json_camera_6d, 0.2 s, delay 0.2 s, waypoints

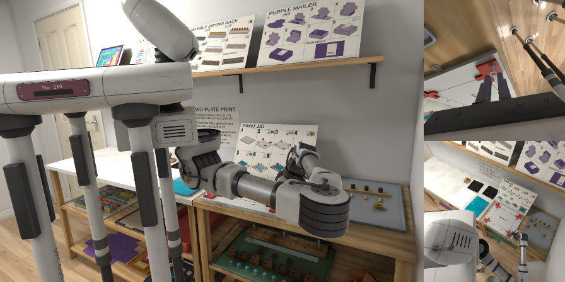R 249 226 981, -25 83 51, -68 22 -70, 14. Base. Camera 1326, -7 -97 -23
{"arm": {"position": [0.249, 0.226, 0.981], "rotation": [0.685, 0.520, -0.511, -0.685, 0.220, -0.695], "gripper": 0.014}, "base": [0.000, 0.000, 0.000]}

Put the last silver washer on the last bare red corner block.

{"arm": {"position": [0.247, 0.230, 0.982], "rotation": [0.685, 0.519, -0.511, -0.684, 0.219, -0.695], "gripper": 0.013}, "base": [0.000, 0.000, 0.000]}
